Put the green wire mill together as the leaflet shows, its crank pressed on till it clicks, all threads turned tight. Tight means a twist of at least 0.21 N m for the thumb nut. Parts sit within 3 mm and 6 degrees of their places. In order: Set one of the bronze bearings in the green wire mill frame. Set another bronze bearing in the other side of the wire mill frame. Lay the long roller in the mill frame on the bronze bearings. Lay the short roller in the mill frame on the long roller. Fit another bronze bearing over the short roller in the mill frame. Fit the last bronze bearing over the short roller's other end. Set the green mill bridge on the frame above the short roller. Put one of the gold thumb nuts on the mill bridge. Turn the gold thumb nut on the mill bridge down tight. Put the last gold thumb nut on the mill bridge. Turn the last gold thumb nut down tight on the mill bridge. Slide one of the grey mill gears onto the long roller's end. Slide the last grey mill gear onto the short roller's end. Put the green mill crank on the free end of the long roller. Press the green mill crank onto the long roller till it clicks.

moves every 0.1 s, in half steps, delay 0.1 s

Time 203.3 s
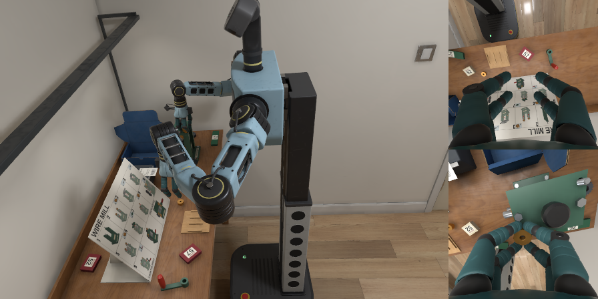C536 R430722602500600500538500593001t519491630i519508630m481508630r481490631e505679618 L441689455500600500480500402037t519527631i519474631m481474631r481526631e481639390

R501500501501552499500t500496500i500505500m500505500r500496500
Ri500504500m500504500
Ri500503500r500497500
Rt500498500
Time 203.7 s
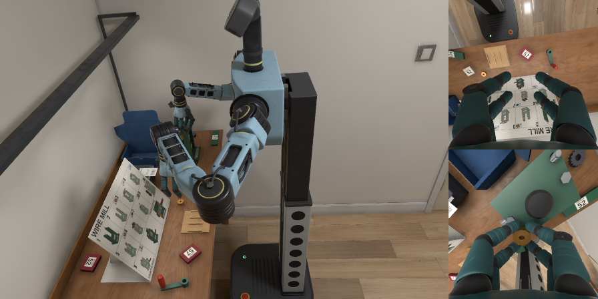C536 R431722602501600500565499576008t520487630i519512630m481512630r481487631e504683613 L442688455500600500480500402037t519527631i519474631m481474631r481526631e480639390

Rt500499500r500498500
Rt499500500
Rt500501500
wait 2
R500496500499454501500
R500492500499408501500e497466540
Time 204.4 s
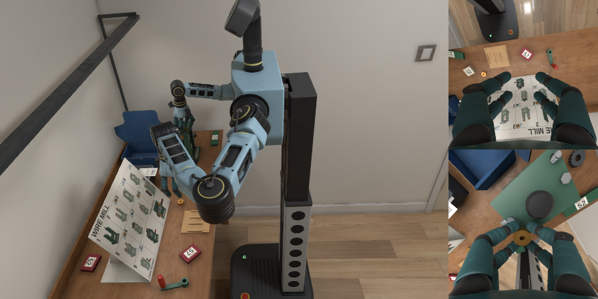C536 R430722602501600500561500579009t519487630i519512630m481513630r481485631e504683614 L442689455500600500480500402037t519527631i519474631m481474631r481526631e480639390

R501488501499372501500e496452553
R504486501500360500500r500501500
R503488500500358500500
R503492500500356500500
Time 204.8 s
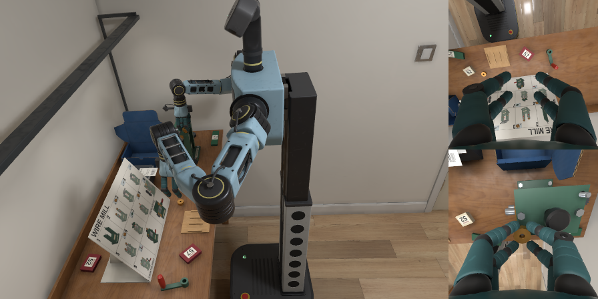C536 R430720602500600501500499600009t520487630i519512630m481513630r481485631e504677620 L441688455500600500480500402037t519527631i519474631m481474631r481526631e481639390

R503496500499356501500t499499500i500502500m500501500
R503498500499356501500t499498500m500502500r500499500
R503500500500358500500t499498501i500503501
R503500500500358500500
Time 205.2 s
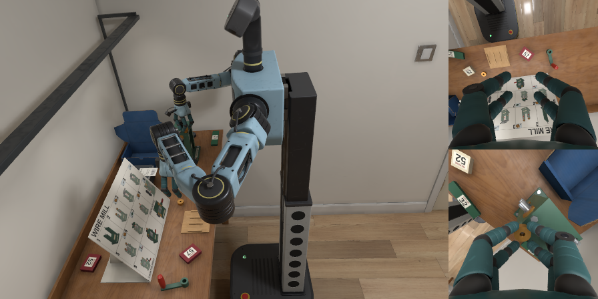C536 R430720602500600501426499567012t519486630i519514630m481514630r481486631e503669626 L441689455500600500480500402037t519527631i519474631m481474631r481526631e481639390

R503498500500358500500m500501501
R503498500499356499500
R500498500500356500500
R501498501500356500500
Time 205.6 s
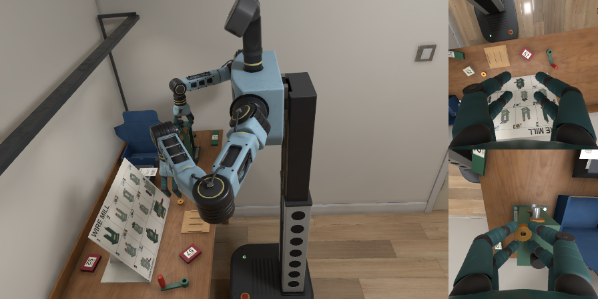C536 R430720602500600500400500490014t518485631i519515631m481516631r481485631e502663630 L441688455500600500480500402037t519527631i519474631m481474631r481526631e480639390

R501498501499356501500
R503498500499358499500
R501500499500358500500
R501500499500358500500
